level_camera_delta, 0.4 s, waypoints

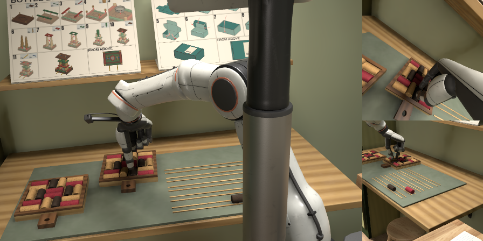R -197 558 1086, 0 100 0, -10 0 100, 0, tips 21 51 177, 23 82 178, 9 62 106, -14 57 94, -30 55 85. Base. Camera 629, -2 36 93, 100 6 0

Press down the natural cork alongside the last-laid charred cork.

R476507499500499500500t500500500i501500500m500500500r500500500l501500500 B500500500
